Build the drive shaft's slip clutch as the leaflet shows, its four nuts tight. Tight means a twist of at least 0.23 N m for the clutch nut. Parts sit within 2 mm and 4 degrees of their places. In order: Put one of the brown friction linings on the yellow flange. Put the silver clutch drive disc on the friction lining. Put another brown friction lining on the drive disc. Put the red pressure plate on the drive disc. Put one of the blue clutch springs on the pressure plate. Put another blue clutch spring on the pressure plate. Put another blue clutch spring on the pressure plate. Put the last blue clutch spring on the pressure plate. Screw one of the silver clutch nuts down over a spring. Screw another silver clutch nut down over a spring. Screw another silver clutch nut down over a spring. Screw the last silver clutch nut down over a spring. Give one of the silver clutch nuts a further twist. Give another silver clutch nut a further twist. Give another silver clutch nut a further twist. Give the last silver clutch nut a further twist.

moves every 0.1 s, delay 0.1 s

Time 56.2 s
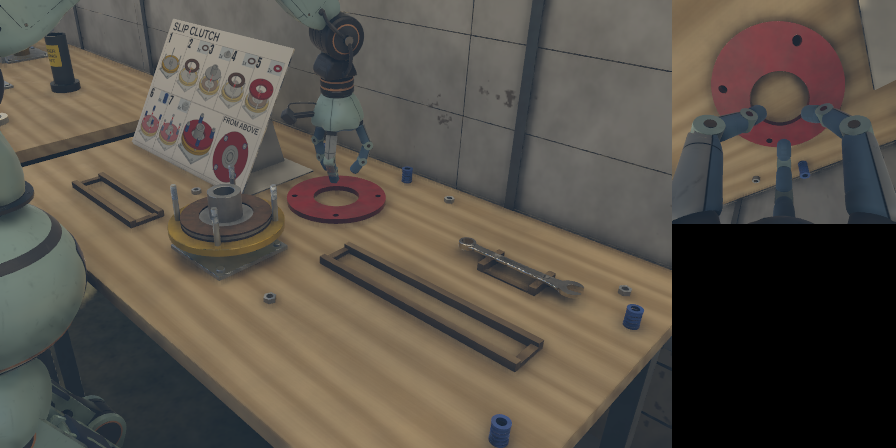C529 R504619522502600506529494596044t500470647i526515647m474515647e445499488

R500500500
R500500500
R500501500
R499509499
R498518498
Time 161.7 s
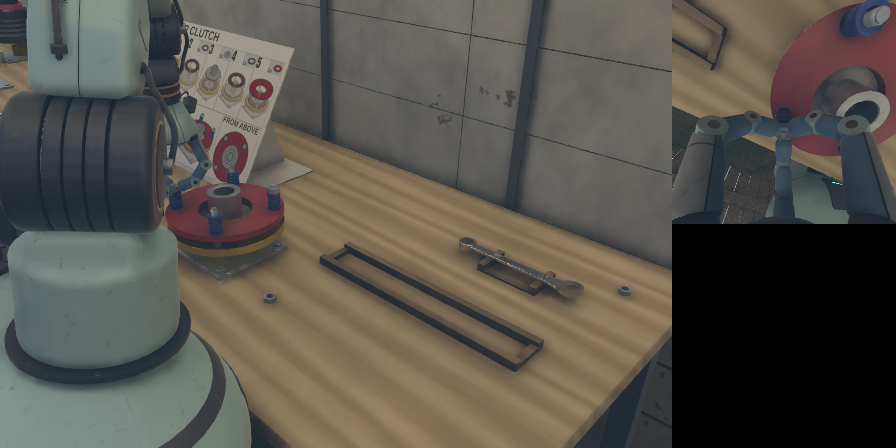C529 R438608478500600500565500424012t500486632i512506632m488507632e450475429

R500501500500513500500t500499500i501501500m499501500
Rt500497500i503502500m497502500
Rt500496500i504502500m497502500
Rm497502500
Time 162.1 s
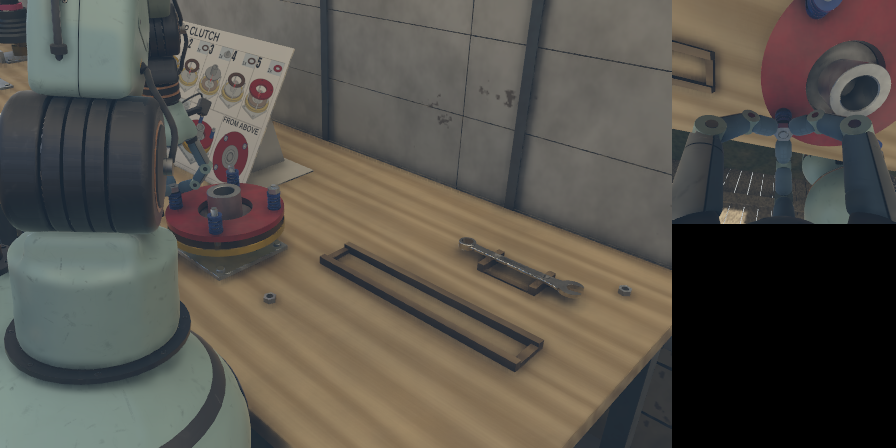C529 R438608478501600500548500412017t500483632i514507632m486508632e449475429

Ri503502500
Rt500499500
R500499500500496500500
R500499500500475500500m499501501
R500499500499453500500
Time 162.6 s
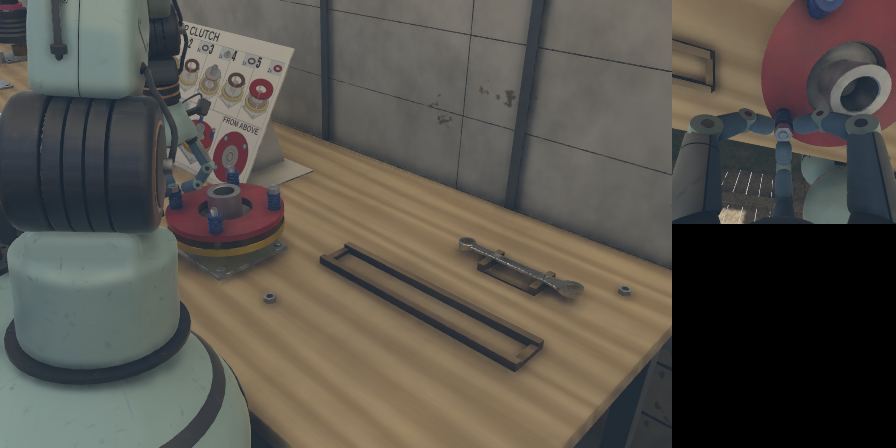C529 R438608478501600500550500413023t500481632i518509632m483509632e449475429

R500499500499444500500
R500499500500442500500
R500500500500441501500
R500500500500441501500
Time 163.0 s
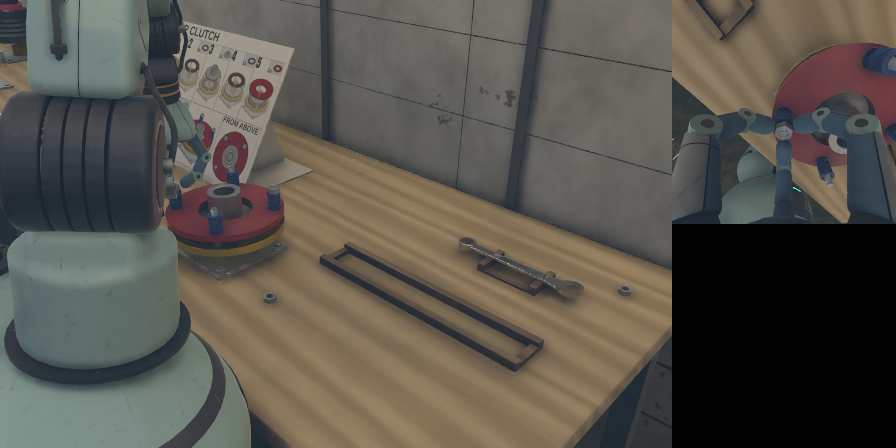C529 R438608478501600500596499473024t500480632i518510632m483510633e449475429

R500500500500441500500
R500500500500441500500
R500500500500442500500
R500500500500441500500
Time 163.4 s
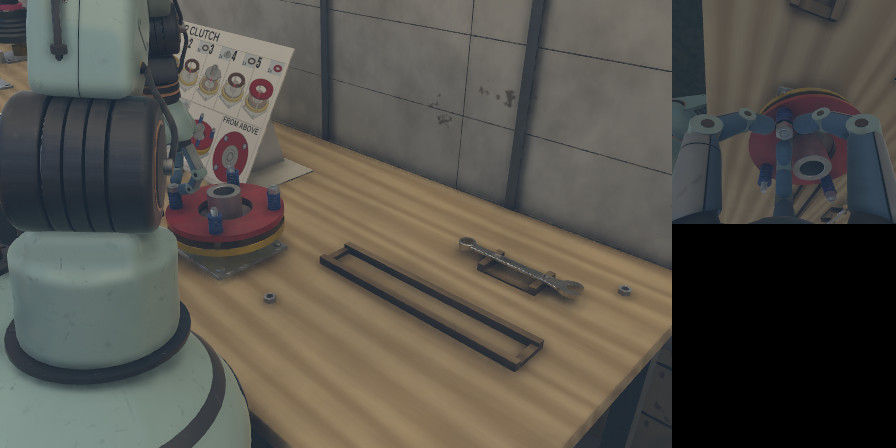C529 R438608478500600500582500558024t500480632i518510632m483510633e450475428

R500500500499441500500
R500500500499441500500
R500500500500441500500
R500500500500441500500
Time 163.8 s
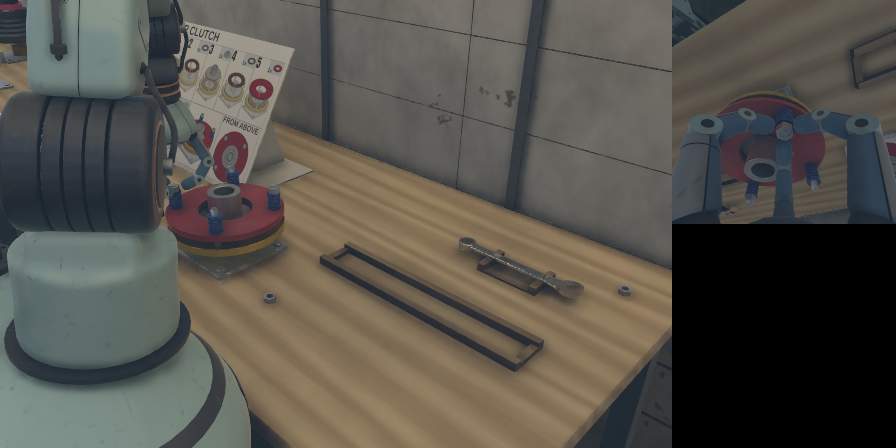C529 R438608478500600499507501600024t500480632i518510632m483510633e450475429

R500500500500441500500
R500500500500442500500
R500500500500441500500
R500500500500440500500
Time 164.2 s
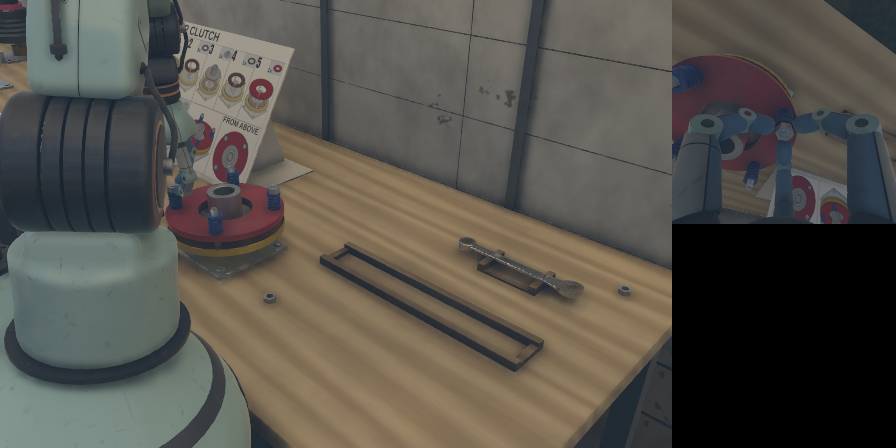C529 R438608478500600500427500569024t500480632i518510632m483510633e450475428

R500500500500442500500
R500500500500442500500
R500500500500441500500
R500500500500441500500
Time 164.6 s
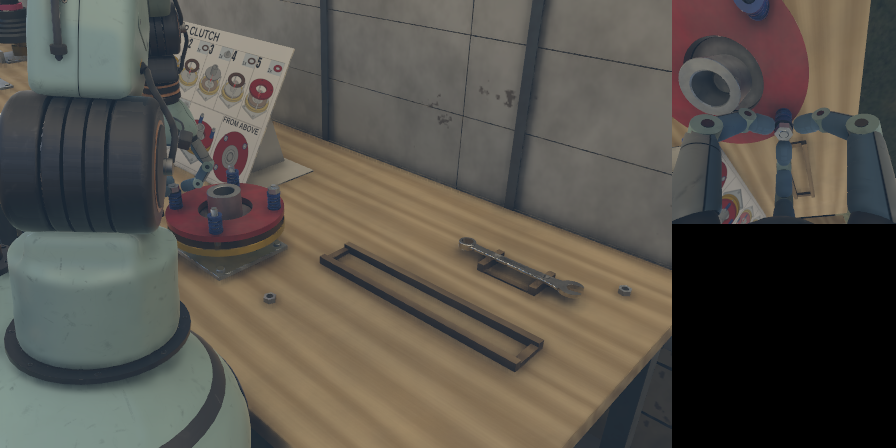C529 R438608478500600500401500487024t500480632i518510632m483510633e450475428

R500500500500442500500
R500500500500445500500t500505500i496498500m504498500
R500500500500466500500
Ri496498501m504497500
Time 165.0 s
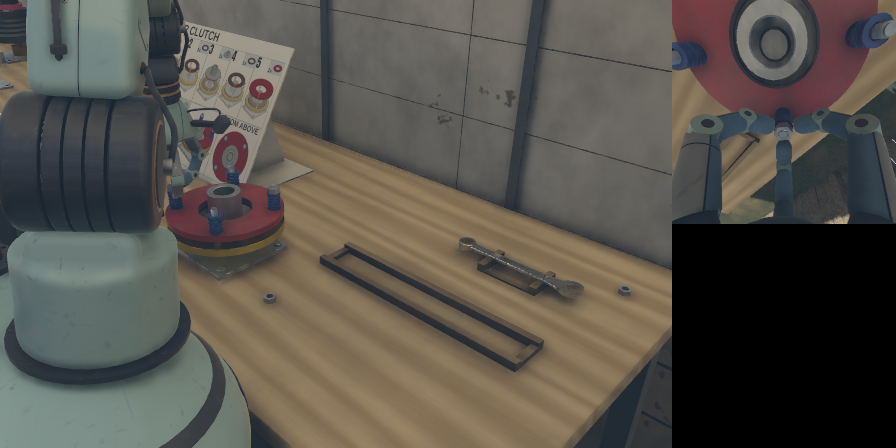C529 R438608478500600500446500416022t500481632i517509632m483510633e450475428

Rt500499500i496498500m504497500
R500500500500500500500i496498500m504497500
Rt500499500i499500499m501500499
Rt500503499i496498497m504498497
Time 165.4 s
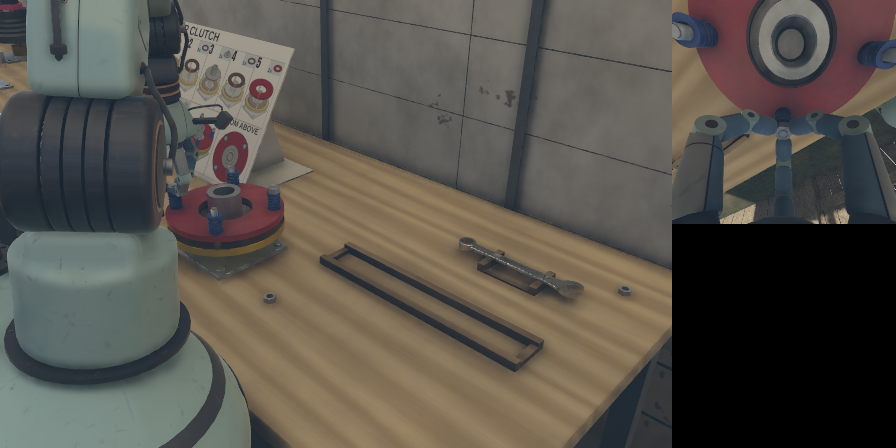C529 R438608478500600500456500410015t500483632i513507633m487507633e450475428

Rt500506497i492496494m508496494
Rt500508495i489494492m511494492
R500500500t500504497i493496495m508496494
Rt500504498m507496495
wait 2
R500500500500525500500
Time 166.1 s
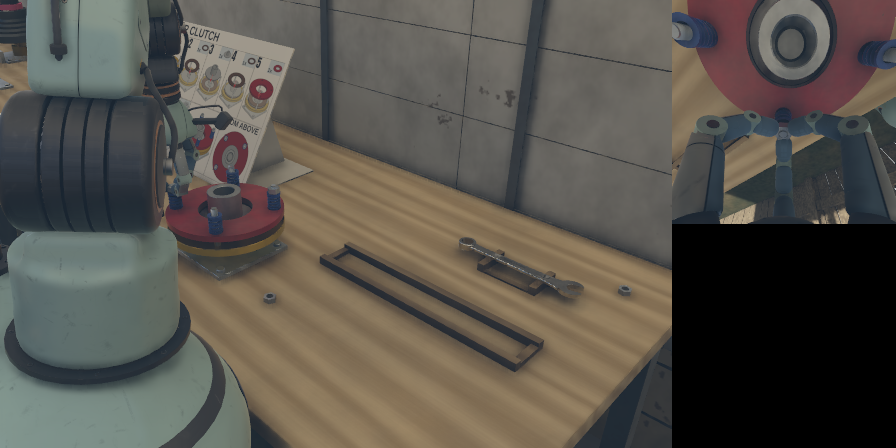C529 R438608478500600500456500410013t500485632i512506632m488507632e450475429

R500500500500549499500
R500500500500557500500i492497495m508495495
R500500500500558500500t500505497i491496494m509495494
R501500500500559500500t500506496i490496493m509494493
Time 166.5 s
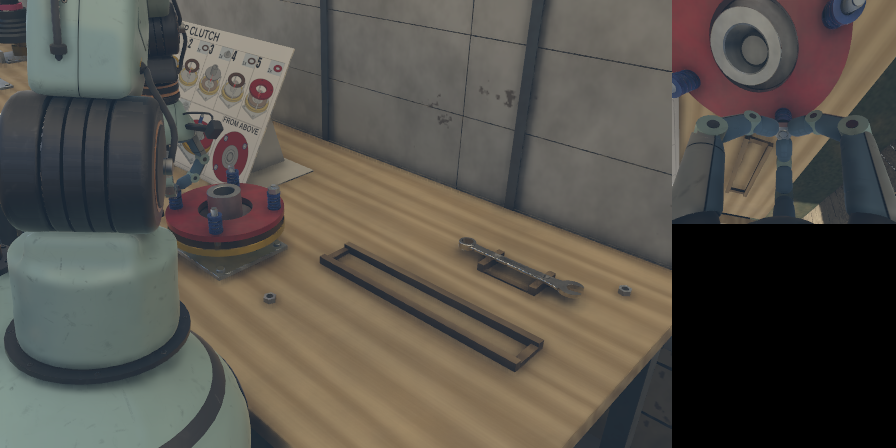C529 R438608478500600500414500449012t500485632i512506632m488507632e449475429

R501500500500559500500m510494493
R501500499500560500500
R501500499500559500500
R500500499500559500500
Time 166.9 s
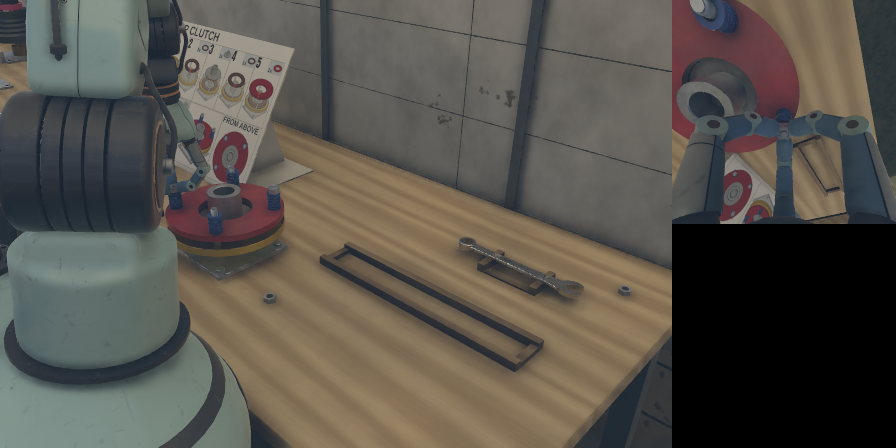C529 R438608478501600500406501535012t500486631i512507632m488508632e449475429

R500500499500559500500
R501500499500559500500
R501500499500559500500
R500500499500559500500
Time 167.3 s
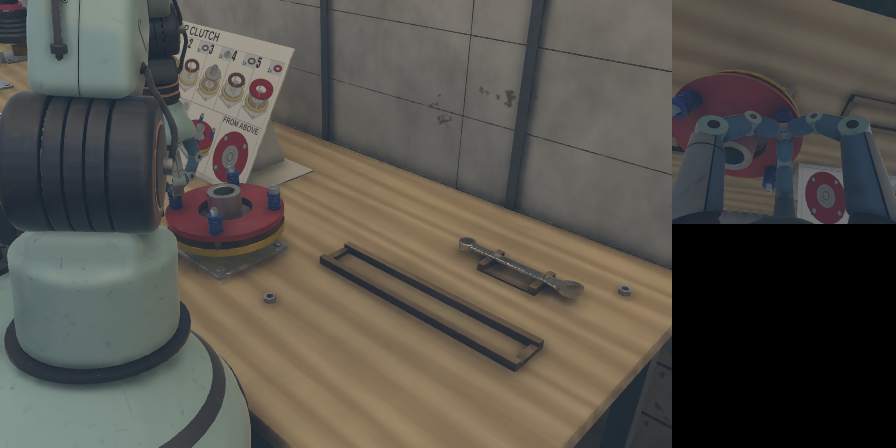C529 R438608478501600500468501595012t500486631i512507632m488508632e449475429

R500500499500558500500
R500500499500559500500
R500500499500559500500
R500500499500558500500
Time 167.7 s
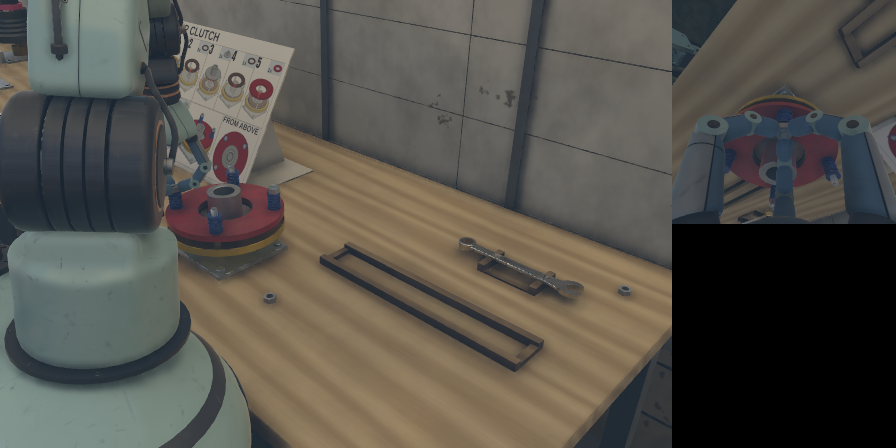C529 R438608478500600499554500584012t500486631i512507632m488508632e449475429

R500500499500559500500
R500500499500559499500
R500500499500559499500t500505498i489496493m509493493
R500500499501559500500
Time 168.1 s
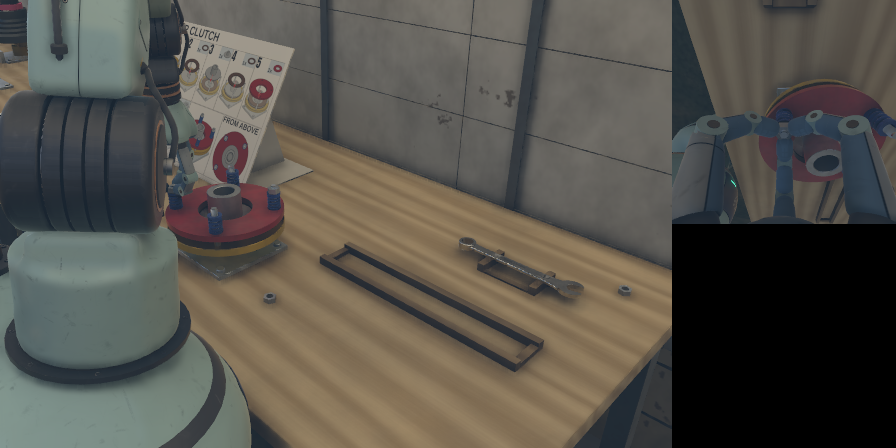C529 R438608478500600499599500512012t500486631i512506632m488508632e449475429

R500500499501558500500
R500500499500558500500
R500500500500555500500t500504497i491497495m507495495
R500500500500534500500t500502499i497499498m503498498
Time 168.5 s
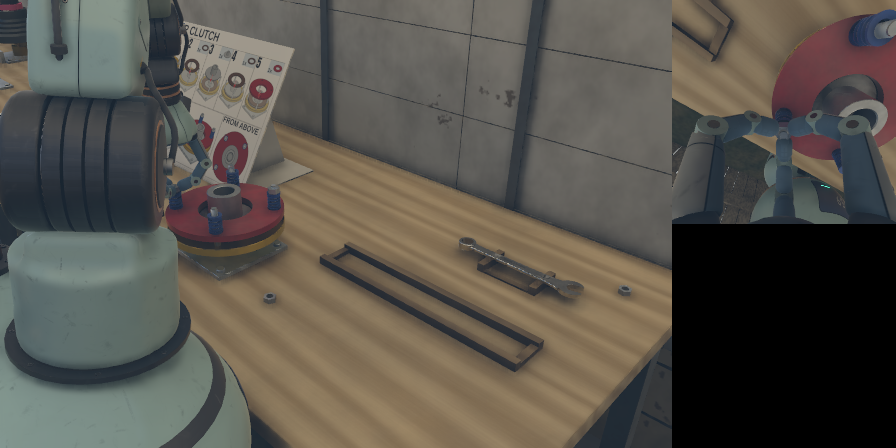C529 R438608478500600500572500430012t500485632i512506632m488507632e450475429

Rt500499500i501501500m499501500
Rt500497500i503502500m497502500
Rt500496500i504502500m496502500
hold
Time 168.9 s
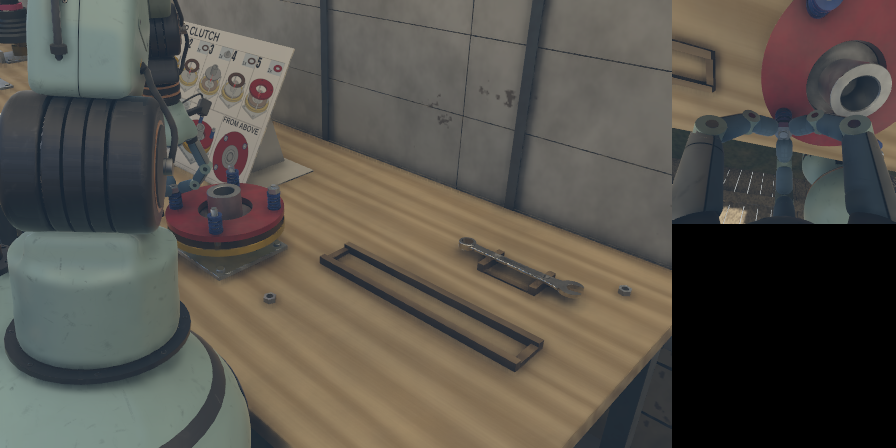C529 R438608478500600500548500412016t500484632i514507632m487508632e450475429

Ri502502500
Rm498501500
R500500500500496500500i501501500
R500500500500476500500
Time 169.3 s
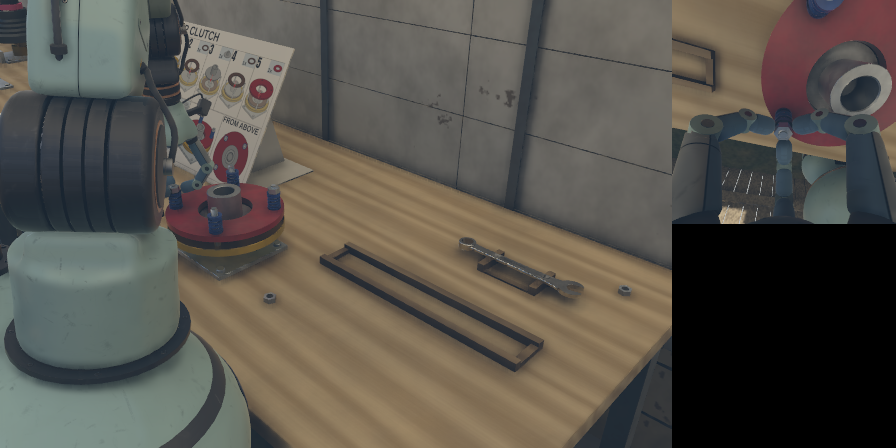C529 R438608478500600500548500412022t500481632i517509632m484510632e450475429

R500499500500454500500t500499500
R500499500500444500500
R500500500500442500500t500499501
R500500500500441500500
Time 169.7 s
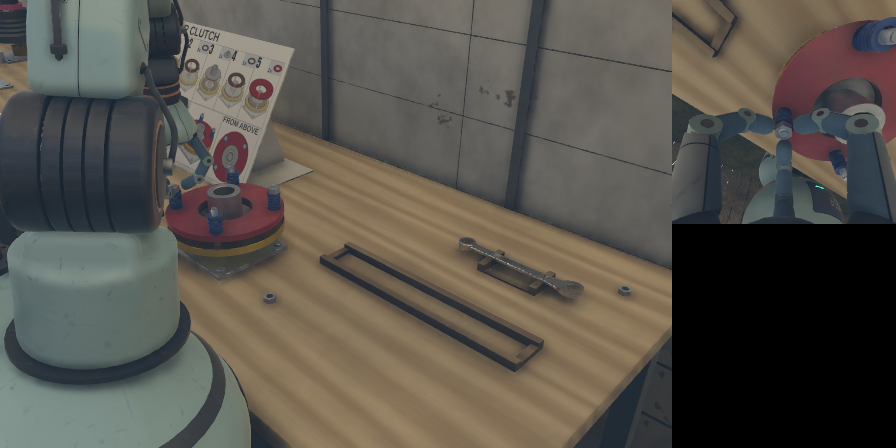C529 R438608478500600500588500453024t500480632i517510632m483510632e450475429

R500500500500441500500
R500500500500441500500
R500500500500442500500
R500500500499441500500
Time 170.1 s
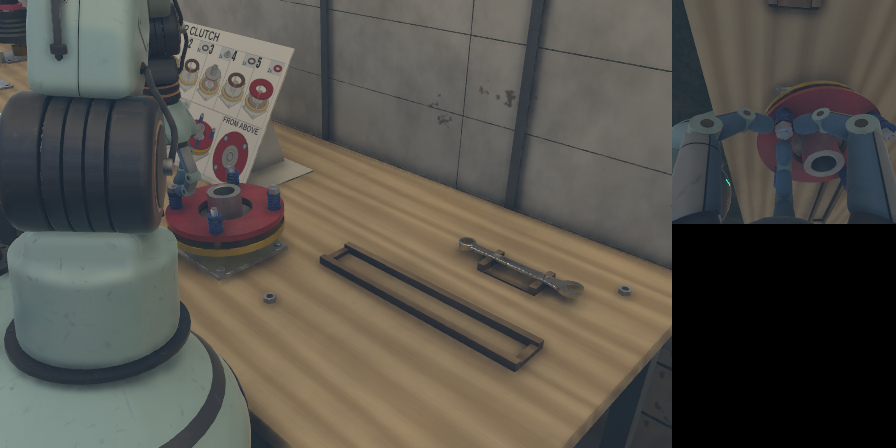C529 R438608478500600500592500539024t500479633i517510632m483510632e450475429

R500500500499441500500
R500500500500441500500
R500500500500441500500
R500500500500441500500
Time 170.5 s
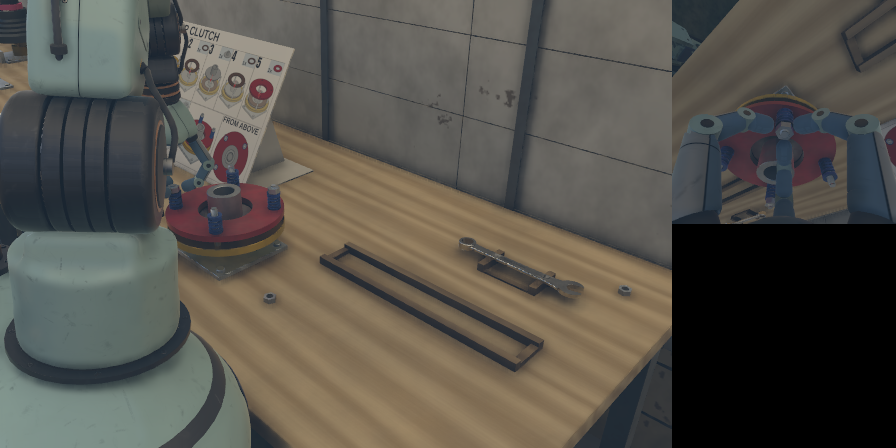C529 R438608478501600500529500596024t500479633i517510632m483510632e449475429

R500500500500441500500
R500500500499441500500
R500500500499441500500
R500500500500441500500
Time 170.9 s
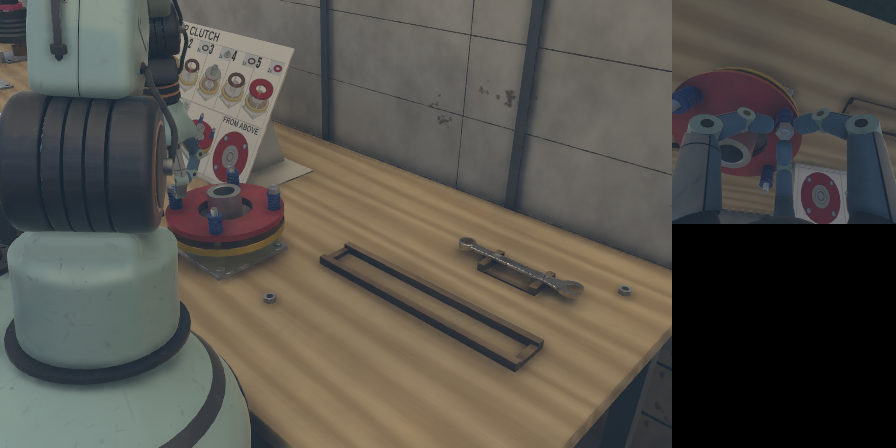C529 R438608478501600500444501583024t500479633i517510632m483510632e449475429

R500500500500441500500
R500500500500441500500
R500500500500442500500
R500500500500442500500
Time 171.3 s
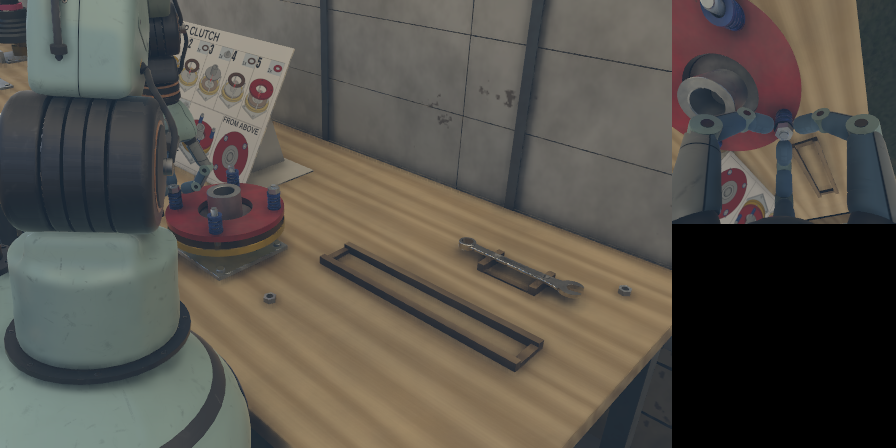C529 R438608478501600500400501508024t500479633i517510632m483510632e449475429

R500500500500442500500
R500500500500441500500
R500500500500446500500t500505500i496498500m504498500
R500500500500465500500
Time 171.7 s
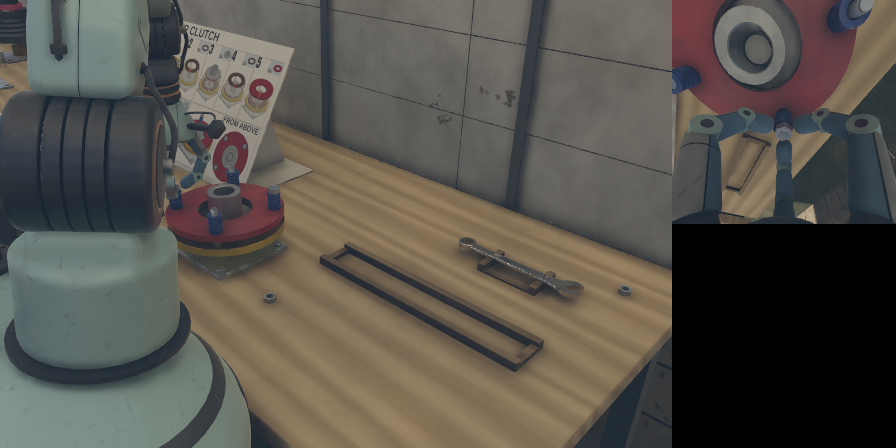C529 R438608478500600500430500428024t500479633i517510632m483510632e450475429

Rt500505500i496498500m504497500
Rt500504500i496498500m504497500
Rt500499500i496498500m500499500
Rt500500499i499500500m501500499
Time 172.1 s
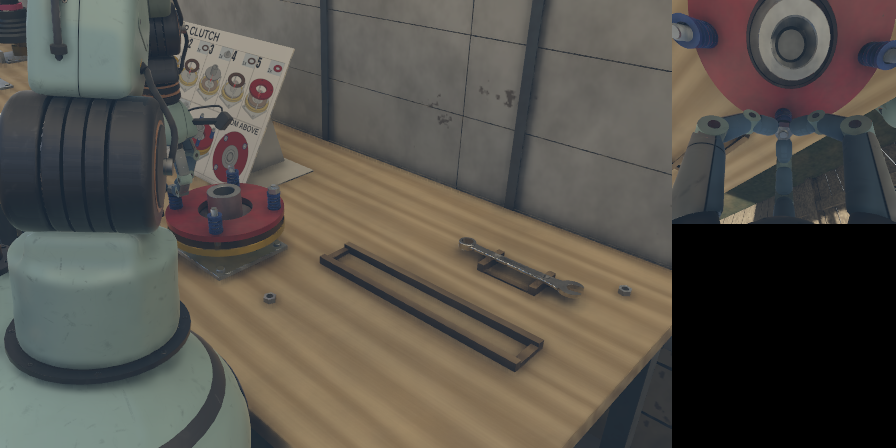C529 R438608478500600500455500410014t500485633i513507633m487508633e450475429

R500501500t500503497i497498497m505497496
Rt500507496i494496495m508495495
hold
hold
R500500500500524500500i494496496
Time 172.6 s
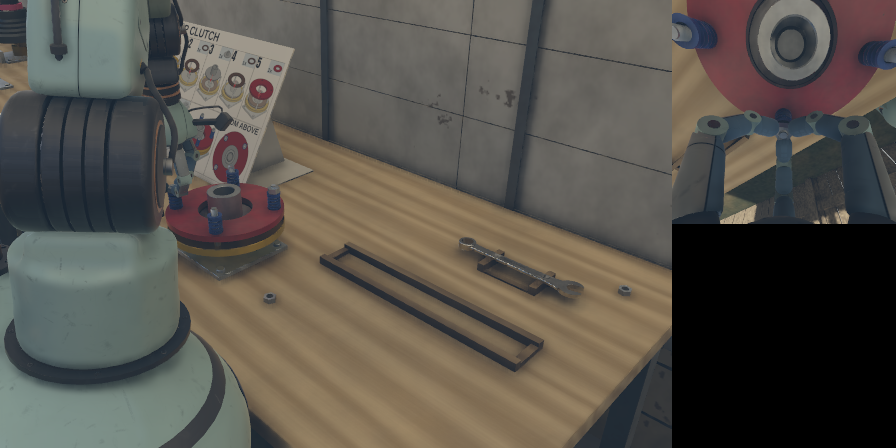C529 R438608478500600500455500411013t500485632i512507632m487507632e450475429

R500500500500549500500
R500500500500558500500i493497495m507495495
R500500500500558500500t500506497i492496495m508494495
R500500500500558500500t500507496i491496494m509494494
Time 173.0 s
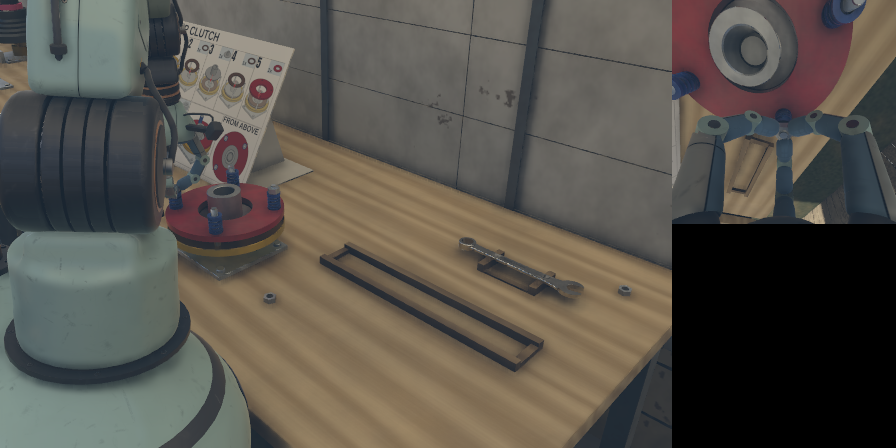C529 R438608478500600500413500450012t500486632i512506632m488508632e449475429

R500500500500559500500i490495494m509493493
R500500500500559500500
R500500500500559500500
R500500500500559500500
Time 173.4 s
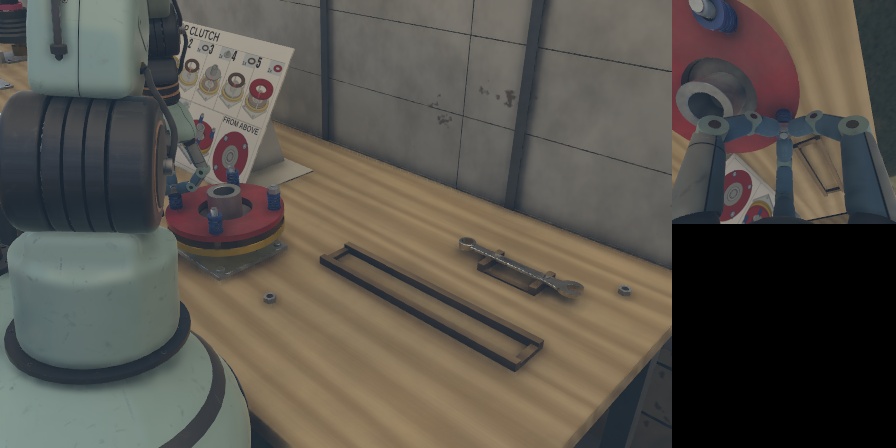C529 R438608478501600500406501535012t500486632i512506632m488508632e449475429

R501500500500559500500
R501500500500559500500
R500500500500558500500
R500500500500558500500
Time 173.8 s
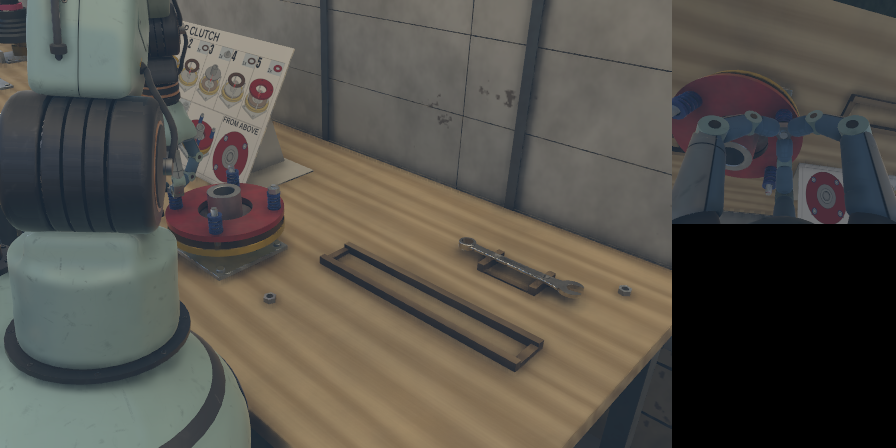C529 R438608478501600499468501595012t500486632i512506632m488508632e449475429

R501500500500558500500
R501500499501559500500
R500500499501559500500
R500500499500559500500
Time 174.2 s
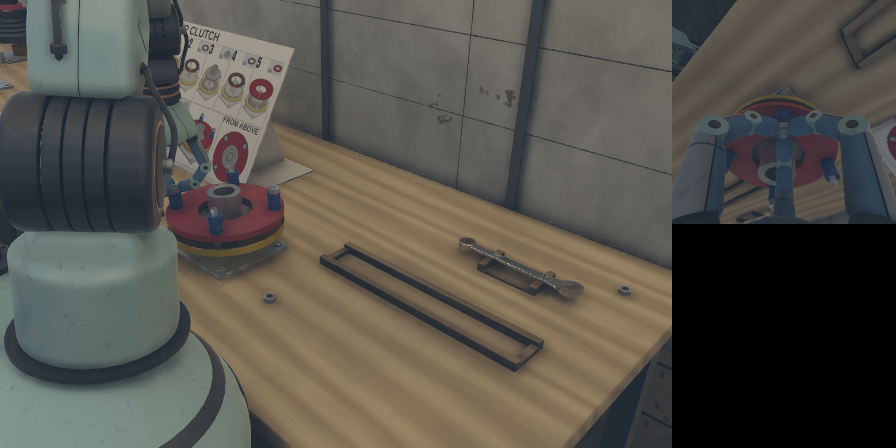C529 R438608478500600500552500585012t500486632i512506632m488507632e449475429

R500500499500558500500
R500500499500559500500i489496492
R500500499500559500500
R500500500500558500500
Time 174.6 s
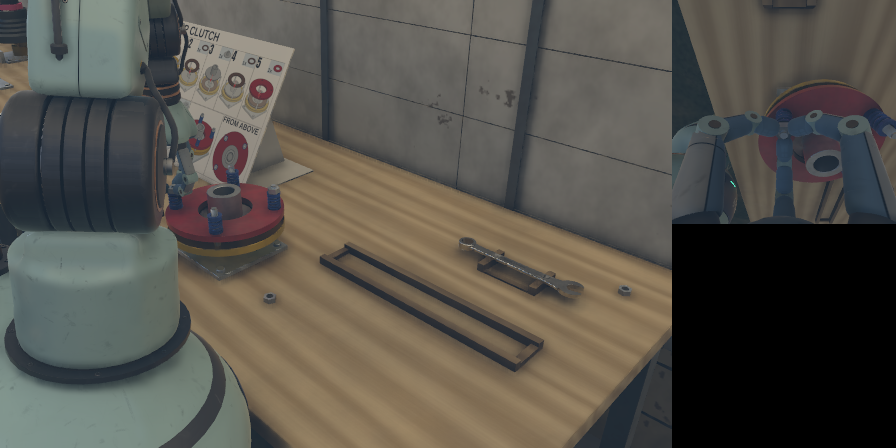C529 R438608478500600500599500512012t500486632i512506632m488507632e449475429

R500500500500559500500
R500500499500558499500
R500500499500554499500t500505497i492497495m507494495
R500500500500534500500t500502499i497499498m502498498
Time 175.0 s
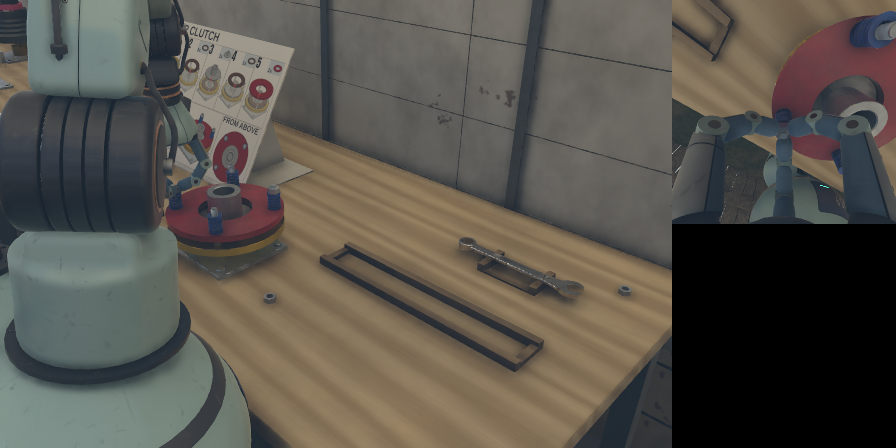C529 R438608478500600499573499431012t500486632i512506632m488507632e449475429

Rt500499500i501500500m499501500
R500500500500502500500t500497500i503502500m497502500
Rt500495500i504502500m496502500
Ri503502500
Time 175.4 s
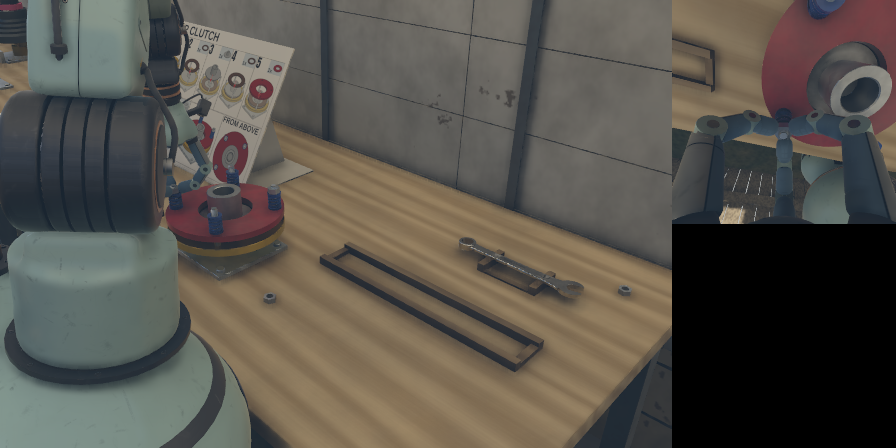C529 R438608478500600499548499412016t500484632i514507632m486509632e450475429

Rt500498500
Ri501501500
R500500500500496500500i501501500m499500500
R500500500500475500500
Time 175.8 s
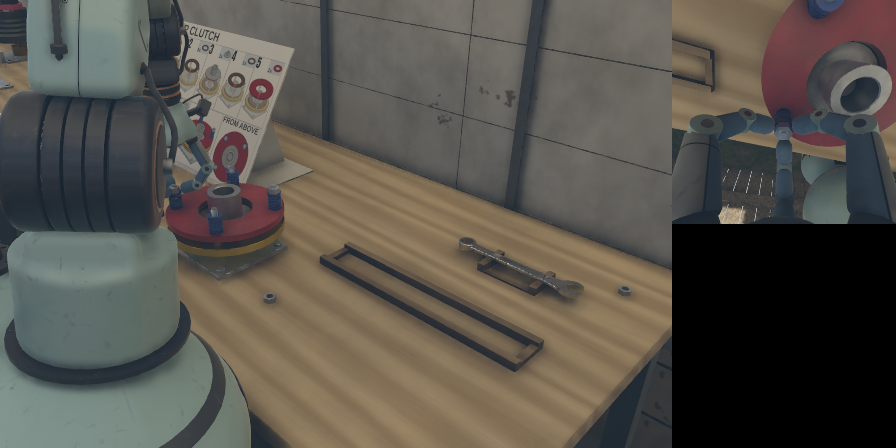C529 R438608478500600499548499413023t500480632i516509632m483510632e449475429

R499500500500453500500
R499499500500443500500t500499500
R500500500500441500500
R500500500500442500500
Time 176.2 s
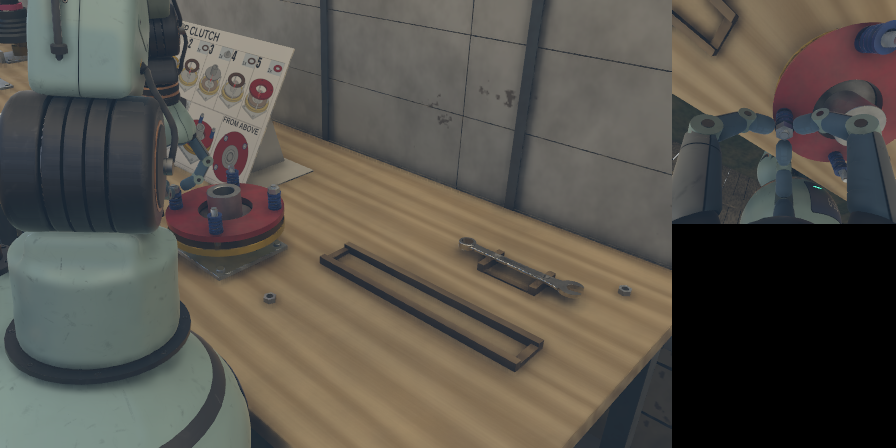C529 R438608478501600499589499455024t500480632i517510632m483510632e449475429

R500500500500442501500
R500500500500441501500
R500500500500441500500
R500500500500441500500
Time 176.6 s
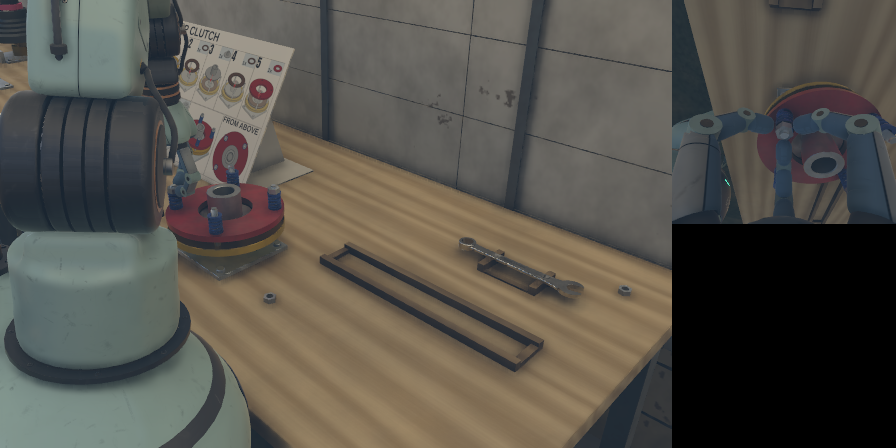C529 R438608478500600500592500539024t500480632i517510632m483510632e449475429

R500500500499442500500
R500500500499442500500
R500500501500441500500
R500500500500441500500
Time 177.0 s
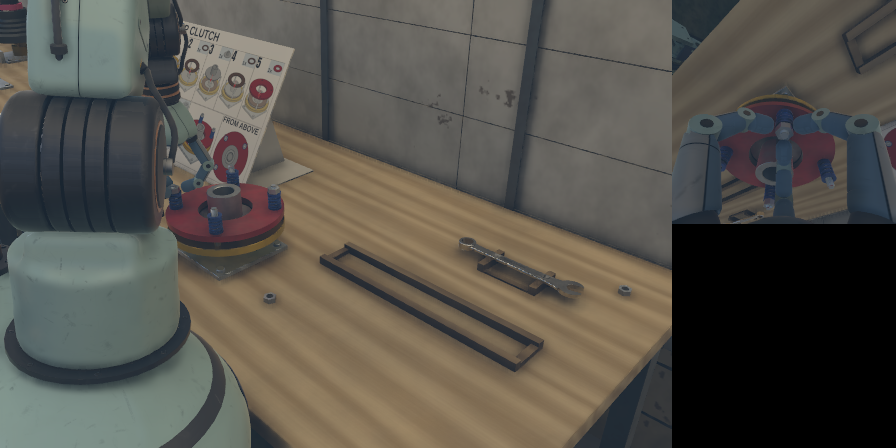C529 R438608478500600499527501596024t500479632i517510632m483510632e449475429

R500500500500441500500
R500500500500442500500
R500500500500442500500
R500500500500442500500
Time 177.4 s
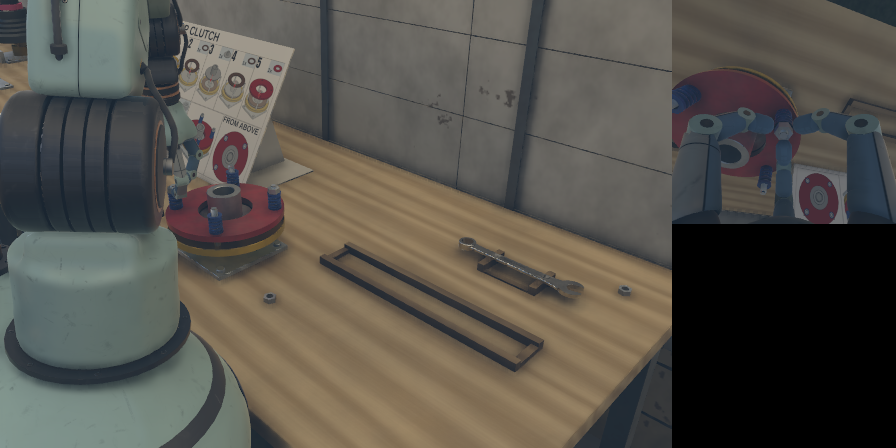C529 R438608478500600500442500582024t500479632i517510632m483510632e449475429

R500500500500441500500
R500500500500441500500
R500500500500441500500
R500500500500442500500
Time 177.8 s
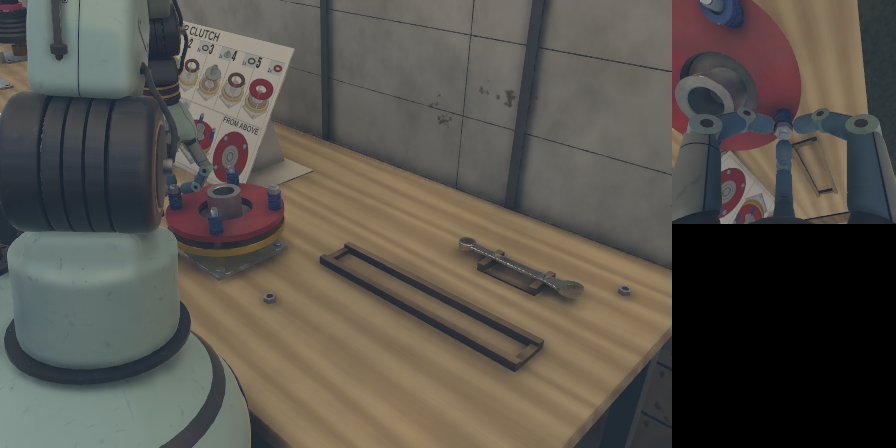C529 R438608478500600500400500507024t500479632i517510632m483510632e449475429

R500500500500442500500
R500500500500441500500
R500500500500445500500t500505500i496498500m504498500
R500500500500466499500
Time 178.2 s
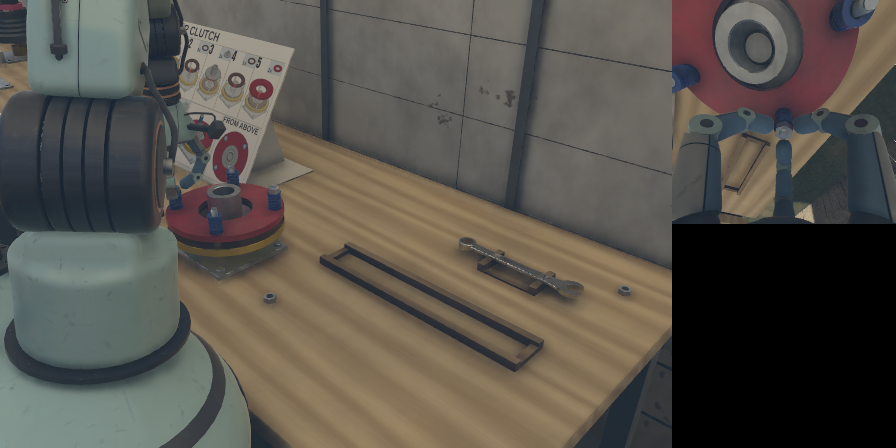C529 R438608478500600500431500427024t500479632i517510632m483510632e449475429

R500500500500488499500t500505500m504498500
R500500500500498500500t500504500i496498500m504498500
Rt500499500i496498500m504498500
Rt500500499i499499499m501499499
